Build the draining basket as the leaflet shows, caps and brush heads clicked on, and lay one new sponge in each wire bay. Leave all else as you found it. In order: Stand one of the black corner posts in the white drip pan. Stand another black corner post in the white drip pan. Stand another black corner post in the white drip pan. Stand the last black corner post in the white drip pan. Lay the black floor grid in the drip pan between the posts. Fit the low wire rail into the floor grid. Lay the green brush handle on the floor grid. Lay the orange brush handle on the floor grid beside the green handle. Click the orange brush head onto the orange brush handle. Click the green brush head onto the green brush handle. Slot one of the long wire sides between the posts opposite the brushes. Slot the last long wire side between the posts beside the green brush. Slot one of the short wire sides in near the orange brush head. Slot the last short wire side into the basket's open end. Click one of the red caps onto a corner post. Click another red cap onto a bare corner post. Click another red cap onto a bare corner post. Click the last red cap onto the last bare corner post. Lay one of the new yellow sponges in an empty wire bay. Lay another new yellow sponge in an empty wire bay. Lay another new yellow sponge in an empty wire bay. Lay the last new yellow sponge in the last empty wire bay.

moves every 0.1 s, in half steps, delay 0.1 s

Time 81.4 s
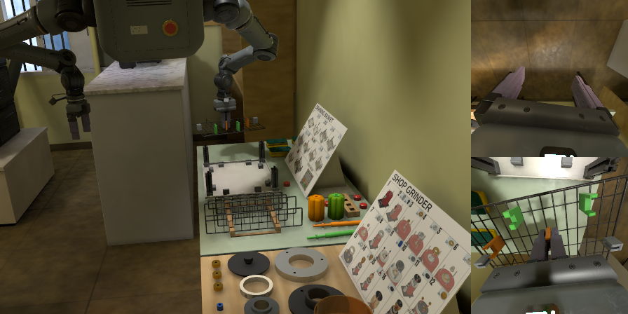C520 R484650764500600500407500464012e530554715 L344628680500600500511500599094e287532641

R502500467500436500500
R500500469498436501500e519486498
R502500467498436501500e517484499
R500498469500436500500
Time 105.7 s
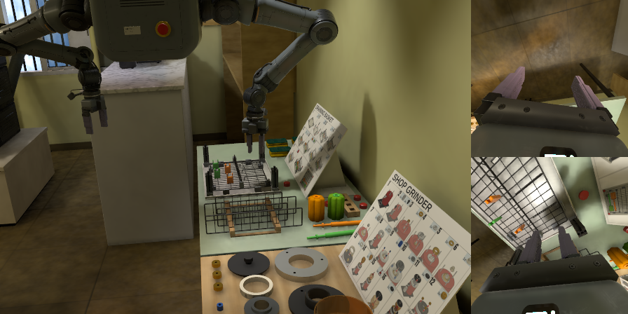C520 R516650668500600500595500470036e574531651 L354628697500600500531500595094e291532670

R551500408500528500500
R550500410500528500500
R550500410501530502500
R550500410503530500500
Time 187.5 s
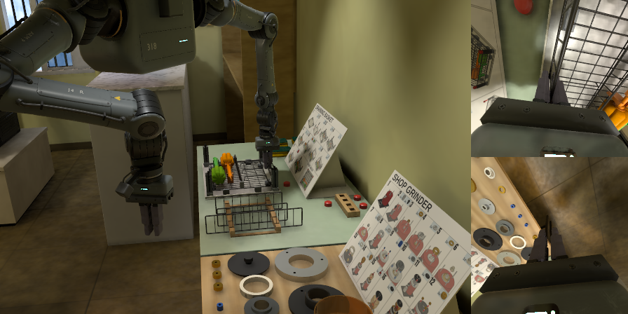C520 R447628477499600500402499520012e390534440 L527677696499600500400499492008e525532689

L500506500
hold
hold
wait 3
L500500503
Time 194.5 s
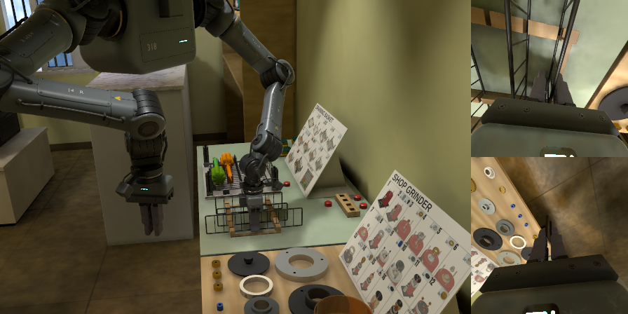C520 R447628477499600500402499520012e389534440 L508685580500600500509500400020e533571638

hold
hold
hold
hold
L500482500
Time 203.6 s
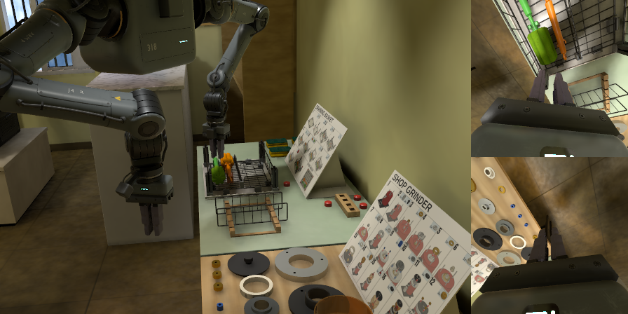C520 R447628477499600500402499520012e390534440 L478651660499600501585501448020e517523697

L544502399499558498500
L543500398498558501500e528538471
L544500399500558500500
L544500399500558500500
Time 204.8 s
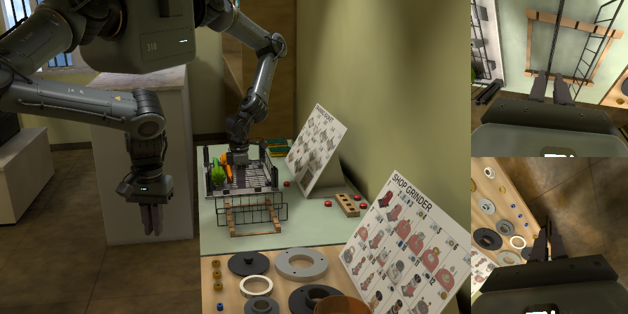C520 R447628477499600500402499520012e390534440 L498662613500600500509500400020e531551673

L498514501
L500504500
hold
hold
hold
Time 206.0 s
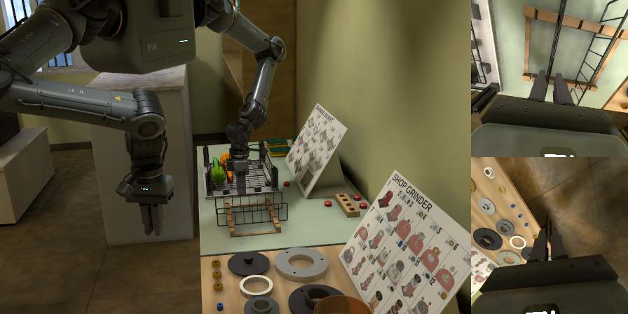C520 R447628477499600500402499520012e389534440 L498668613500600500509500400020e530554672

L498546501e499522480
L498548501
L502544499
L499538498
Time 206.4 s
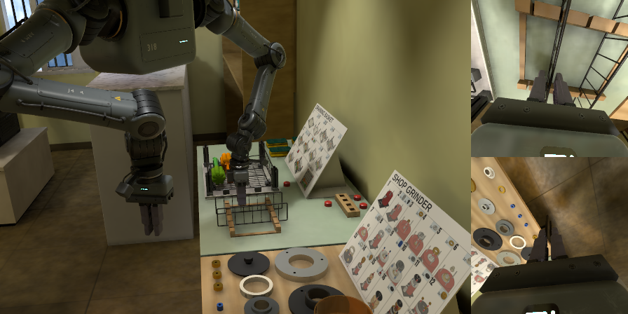C520 R447628477499600500402499520012e389534440 L498678613500600500509500400020e529559668

L500532500
L500524500
L500512500
hold
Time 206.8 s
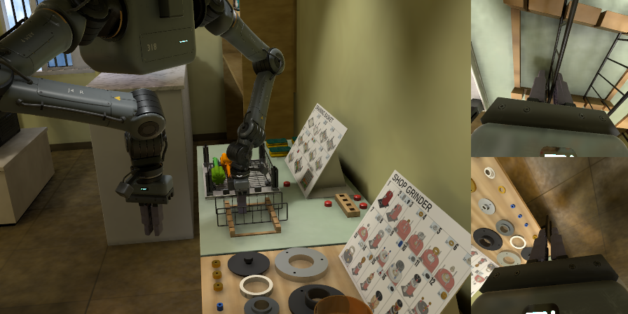C520 R447628477499600500402499520012e390534440 L498685613500600500509500400020e528563665

hold
L501500502500500500480
hold
L500500500
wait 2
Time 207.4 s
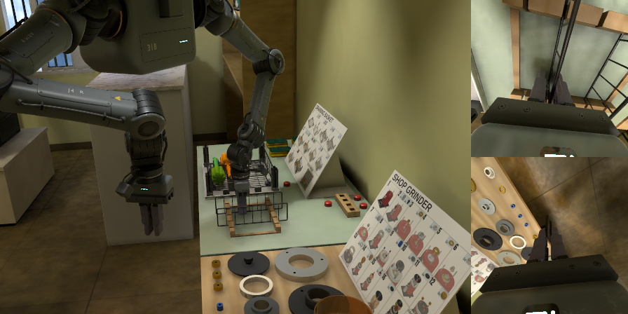C520 R447628477499600500402499520012e389534440 L498686613500600500509500400012e528563665

hold
hold
hold
L500482500
L500462500
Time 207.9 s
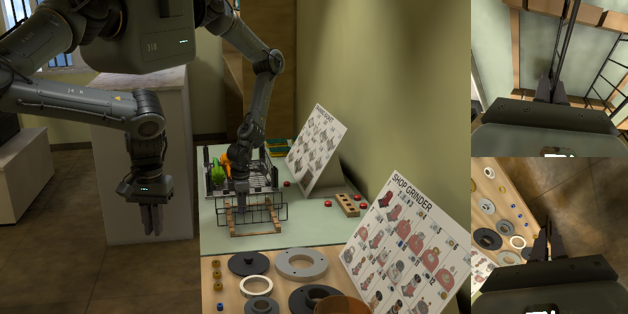C520 R447628477499600500402499520012e389534440 L498685613500600500509500400008e528563665

L501448502
L501436502
L500418500
L499404506
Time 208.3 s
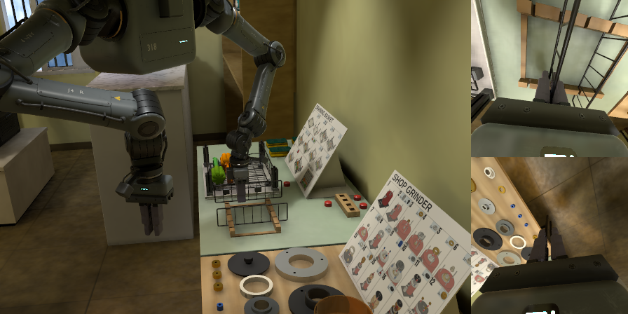C520 R447628477499600500402499520012e389534440 L498669613500600500509500400008e530555671

L499408527
L496422555
L492450582
L489480597
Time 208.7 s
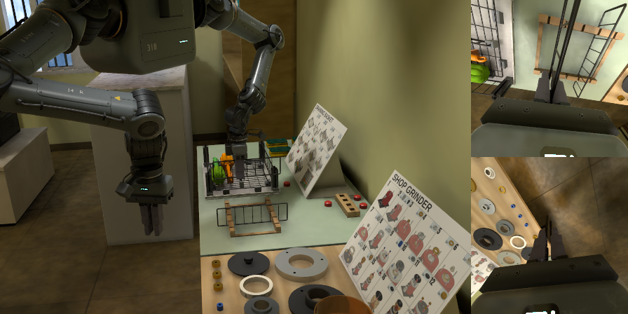C520 R448628477500600500402500520012e389534440 L497653622500600500509500400008e529544680

L489496603
L491498606
L491500606
L490500607
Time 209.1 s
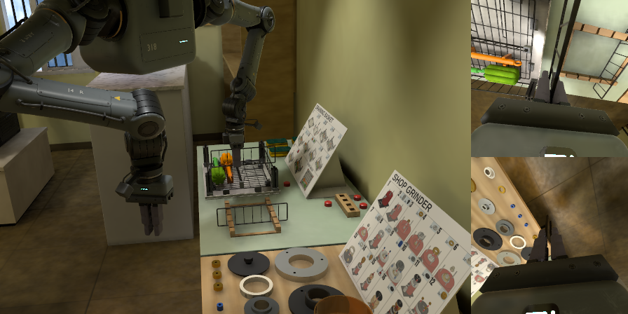C520 R447628477499600500402499520012e389534440 L495652645500600500509500400008e523527692

L488500605
L490500604
L491500606
L490498607
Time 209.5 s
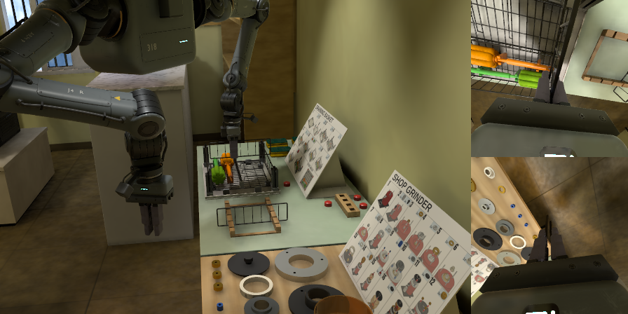C520 R447628477499600500402499520012e389534440 L492652668500600500509500400008e518516697

L488498605
L490500604
L490500604
L490500604
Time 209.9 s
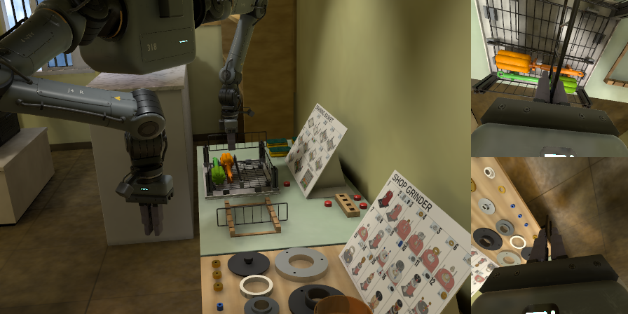C520 R447628477499600500402499520012e389534440 L490652692500600500509500400008e517512698

L490500604
L490500604
L490500604500502500500
L489500603
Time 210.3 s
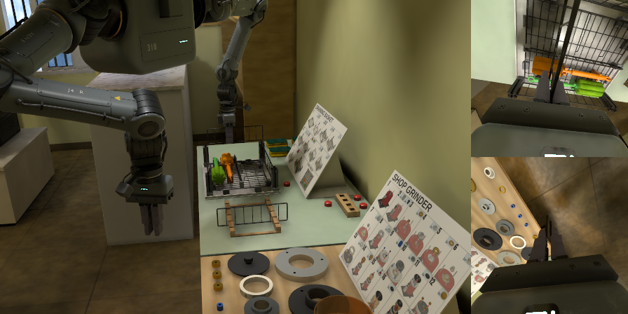C520 R447628477499600500402499520012e389534440 L488652716500600500509500400008e516514698

L490500589
L492502572
L496510545
L498520523
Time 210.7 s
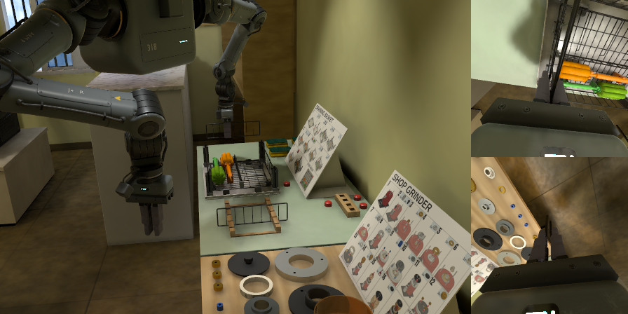C520 R447628477499600500402499520012e389534440 L486653734500600500509500400008e515522698

L499524508
L501522502
L500512500
hold
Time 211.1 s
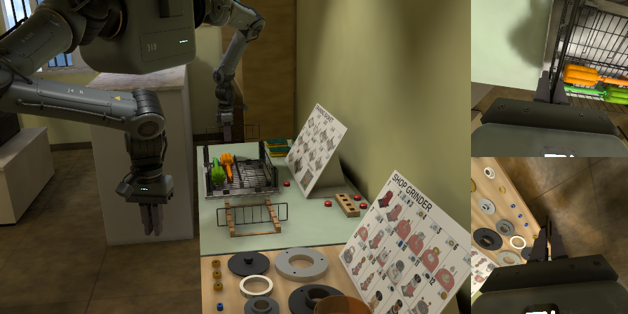C520 R447628477499600500402499520012e389534440 L486658735500600500509500400008e513529698

hold
hold
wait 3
L500508500
L500516500
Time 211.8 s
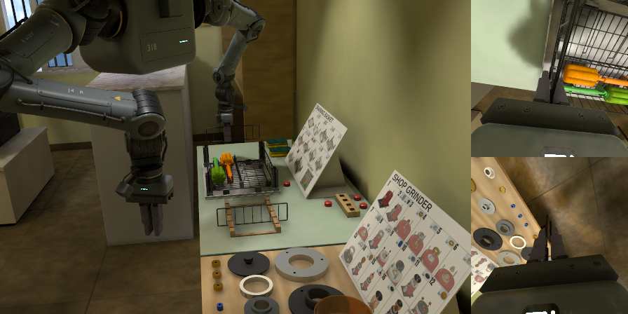C520 R447628477499600500402499520012e389534440 L486658736500600500509500400008e513529698

L500516500
L501514502
L501514502
L500512500
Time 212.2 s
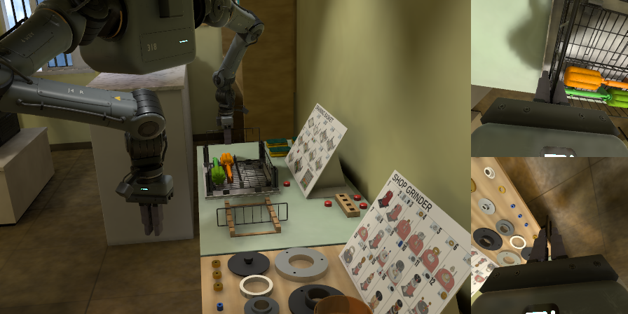C520 R448628477499600500402499520012e389534440 L486662736500600500509500400008e512533697

L500512500
L500510500
L500506500
hold
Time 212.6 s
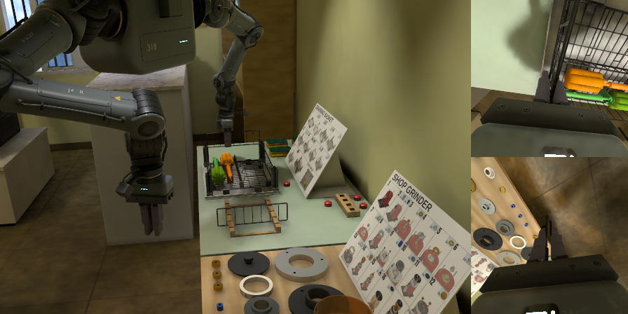C520 R447628477499600500402499520012e389534440 L486664735500600500509500400008e511535697

hold
L500514500
L500530500
L499538498
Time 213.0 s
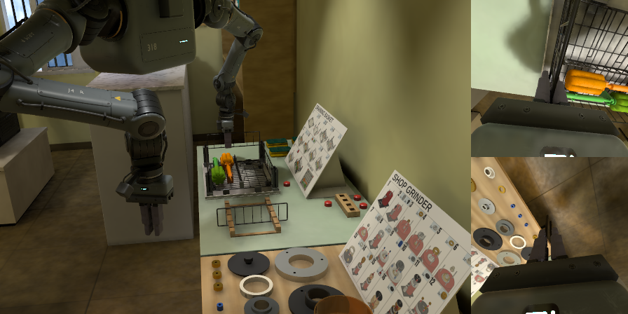C520 R448628477499600500402499520012e389534440 L486666736500600500509500400008e511537696

L500538500
L500538500
L498536501
L500528500
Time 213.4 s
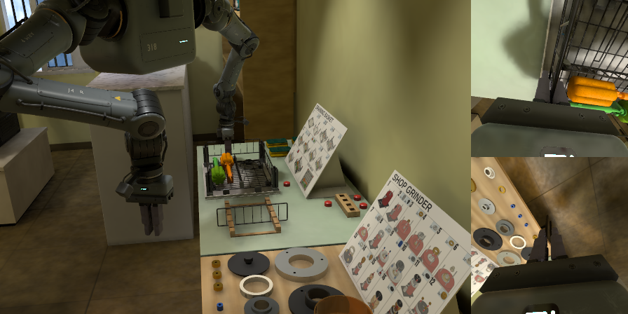C520 R447628477499600500402499520012e390534440 L486675735500600500509500400008e507545695

L500518500
L500512500
L500512500
hold
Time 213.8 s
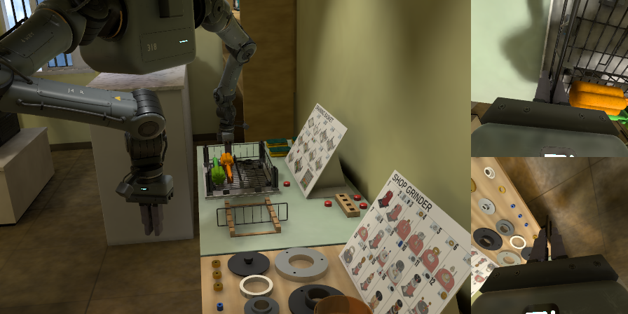C520 R447628477499600500402499520012e390534440 L486679735500600500509500400008e504550693

hold
hold
L500502500498500501510
L500502500498500501506
hold
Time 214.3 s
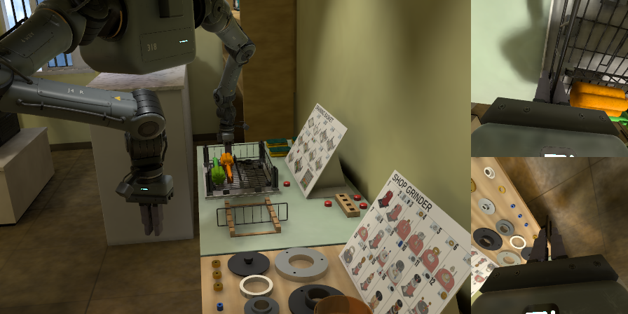C520 R447628477499600500402499520012e390534440 L486680736500600499509499400008e503551693

hold
L500490500
L500472500
L501456502
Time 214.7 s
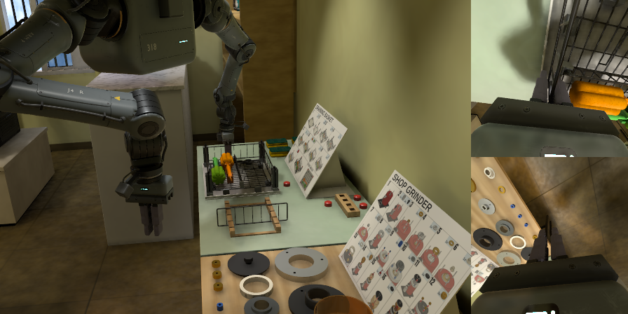C520 R447628477499600500402499520012e389534440 L486678735500600499509499400014e504550693

L501450502
L500448500
L499448498
L499450496500500500506
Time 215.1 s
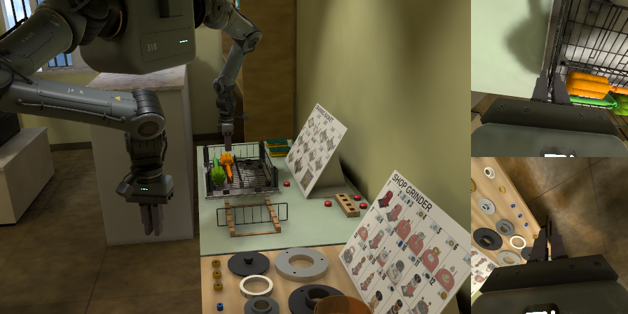C520 R447628477499600500402499520012e389534440 L486666736500600500509500400014e510537697

L501452489
L508464465
L515484430
L519498401
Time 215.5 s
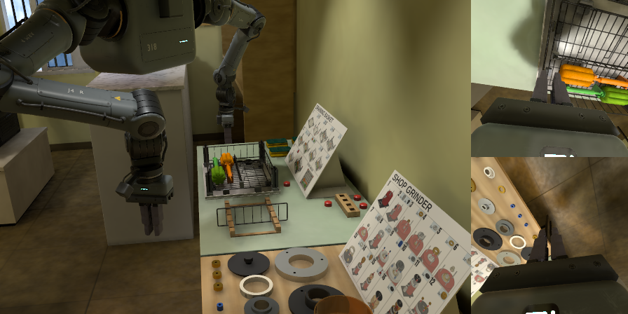C520 R447628477499600500402499520012e389534440 L487658730500600500509500400015e514528698

L520502393
L519502394
L520500395
L520500393
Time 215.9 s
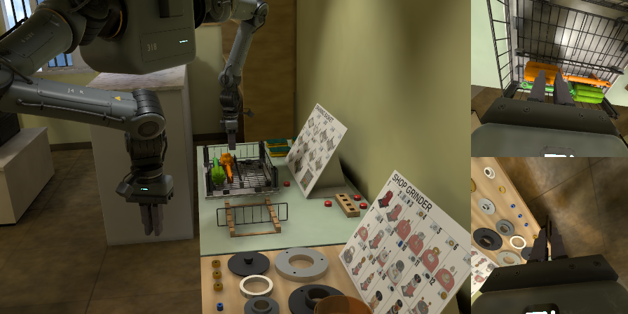C520 R447628477499600500402499520012e389534440 L491658706500600500508500400020e517519698

L520500393
L520500393500498500500
L522500394
L520502393
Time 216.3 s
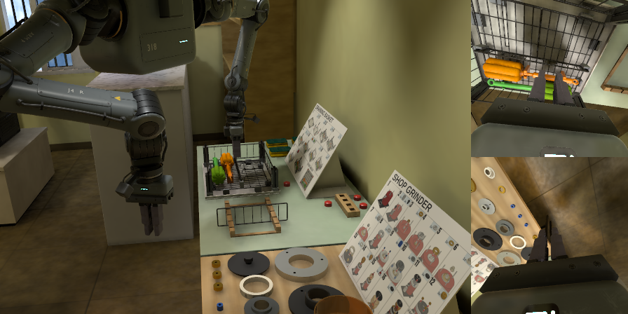C520 R447628477499600500402499520012e390534440 L496658682500600500509500400020e518517697

L519502394
L519500394
L520500393
L520500393
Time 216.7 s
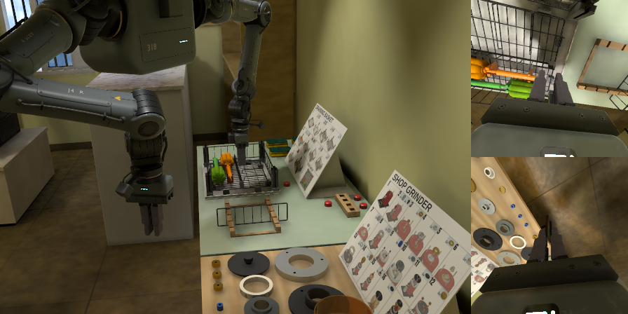C520 R447628477499600500402499520012e390534440 L500658658500600500509500400020e520522695

L520500393
L520500393e529556463
L520500393
L522500394
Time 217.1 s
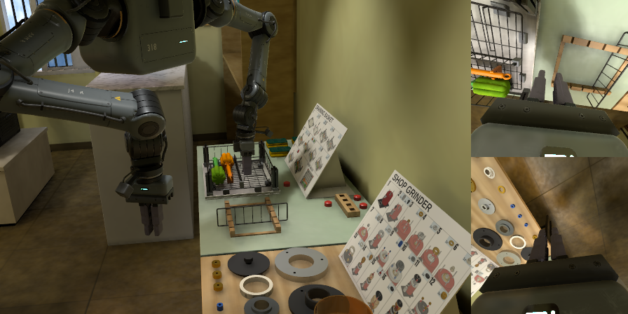C520 R447628477499600500402499520012e390534440 L506658631500600500509500400020e527536687

L519500394
L519502394
L519502394
L518500399
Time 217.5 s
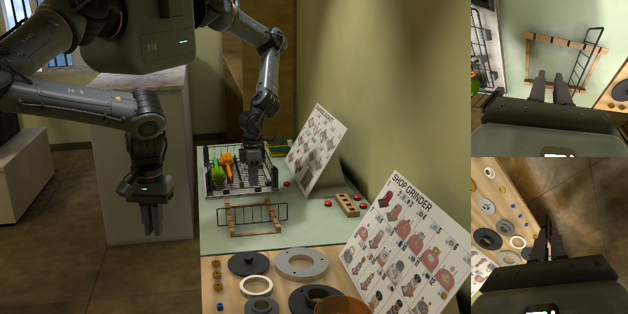C520 R448628477499600500402499520012e390534440 L509658611500600500509500400020e531547676

L516500412
L512508436
L506518464
L503524485
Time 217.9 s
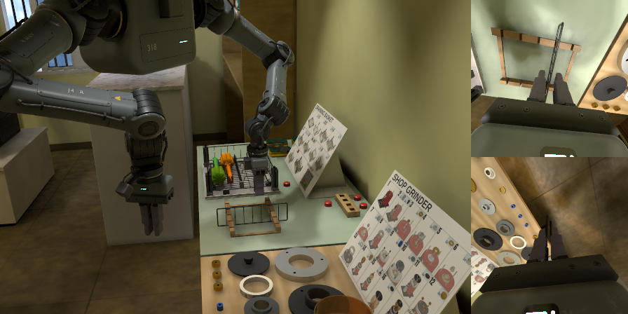C520 R448628477499600500402499520012e390534440 L513660593500600500509500400020e536558660

L500528497
L500522500
hold
L500502500
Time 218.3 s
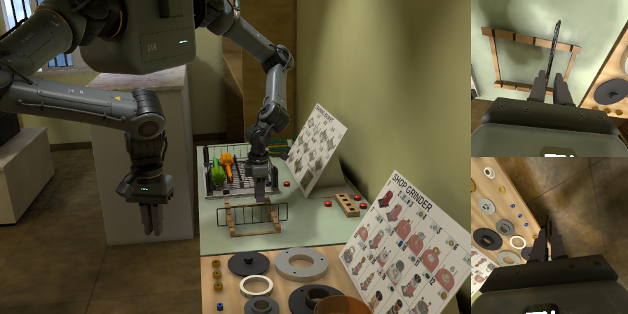C520 R447628477499600500402499520012e389534440 L513664592500600500509500400020e535561657

hold
hold
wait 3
L500518500
L500538500
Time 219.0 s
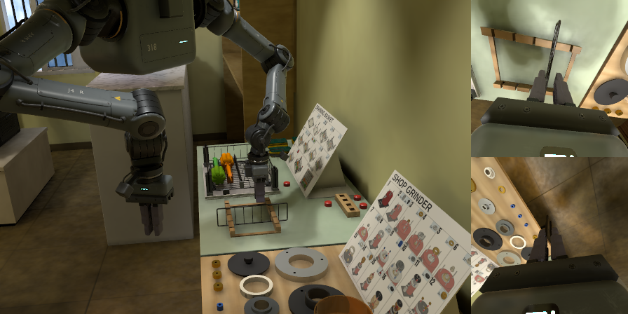C520 R447628477499600500402499520012e389534440 L513665592500600500509500400020e535561657

L498552501e494514487
L500556500
L502556499
L497554500
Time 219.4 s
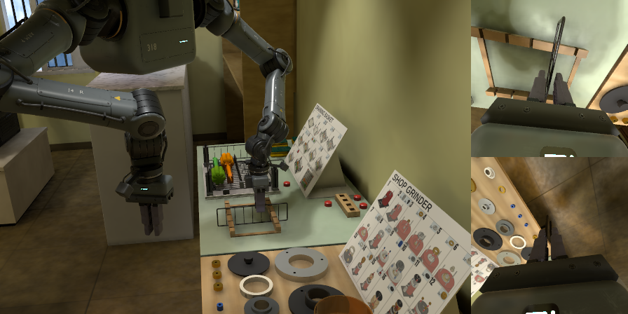C520 R447628477499600500402499520012e389534440 L513675592500600500509500400020e533564654

L498544501
L500532500
L501516502
L500504500
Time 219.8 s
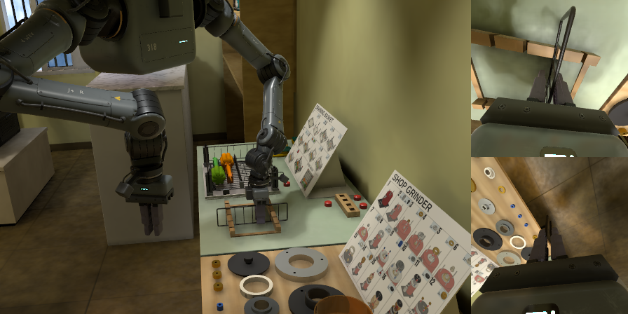C520 R447628477499600500402499520012e390534440 L513685592500600500509500400020e531568651

hold
L500500500500500500480
hold
hold
hold
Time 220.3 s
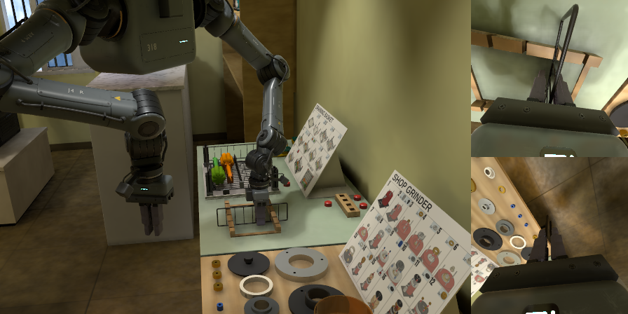C520 R447628477499600500402499520012e389534440 L513686592500600500509500400019e531569651

hold
hold
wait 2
L500482500
L499464506
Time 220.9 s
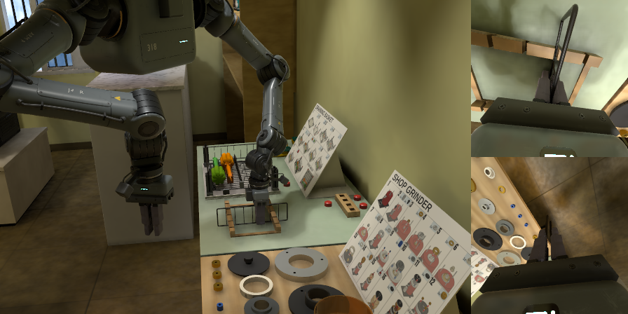C520 R447628477499600500402499520012e389534440 L513686592500600500509500400008e531569651

L499458527
L495458551
L491458574
L490458591
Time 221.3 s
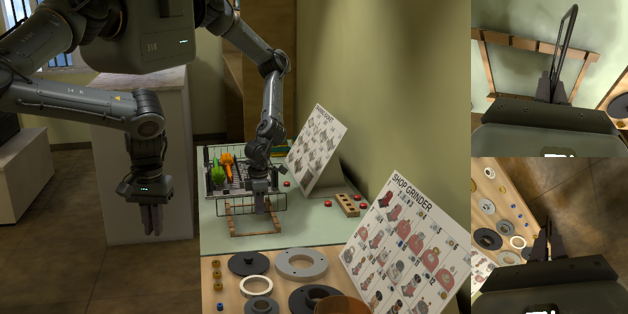C520 R448628477499600500402500520012e389534440 L512677598500600500509500400008e532563659

L488458598
L488456598
L488456598
L491458599
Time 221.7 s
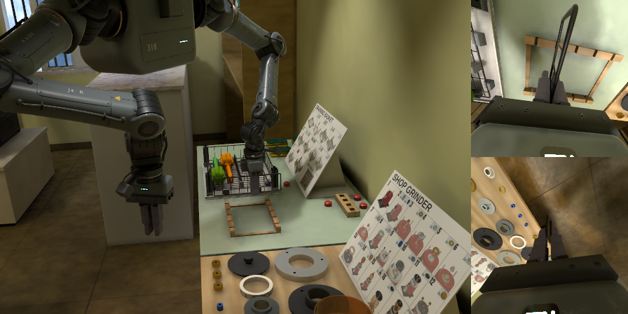C520 R447628477499600500402499520012e389534440 L509666622500600500509500400008e529544681

L489458600
L489458597
L489460587
L491468574
